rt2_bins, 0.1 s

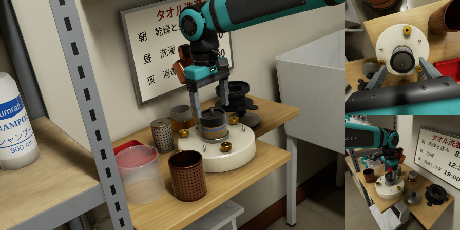R 705 65 140, 0 0 -100, 7 100 0, 86. Camera 59 667 518, 74 -54 -40, -64 -75 -16

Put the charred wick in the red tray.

0 128 129 123 128 128 128 56
